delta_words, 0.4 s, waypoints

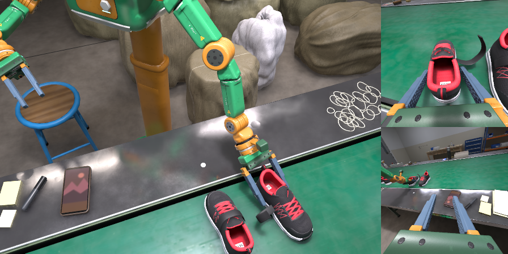R -436 628 589, 61 32 -73, -79 27 -55, 42. L 243 813 395, 48 57 -67, -82 1 -57, 80. Camera 839, 0 79 61, 100 -1 0

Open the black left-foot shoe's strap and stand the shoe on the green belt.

R left 1 L left 1 up 2 away 1 tipaway 0
